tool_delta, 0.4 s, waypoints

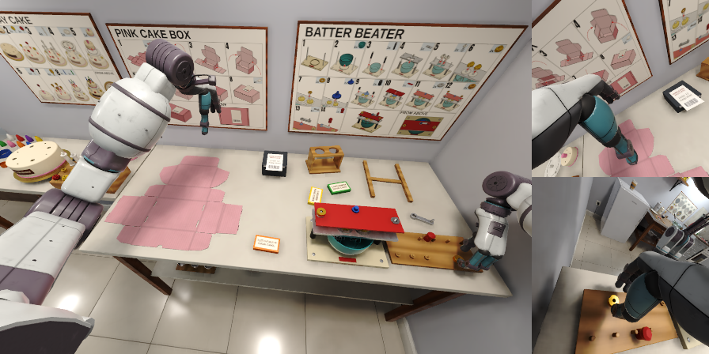R 674 684 281, 1 100 0, -50 0 -86, 38, tips 22 29 153, 34 87 154, 9 87 155. L -199 400 664, 0 100 0, -12 0 -99, 119, tips 21 13 152, 30 -130 154, 6 -130 154. Base. Camera 748, 0 73 68, 100 0 0

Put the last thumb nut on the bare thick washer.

R501497531500499500499t500500500i500500500 L500500500 B500500500
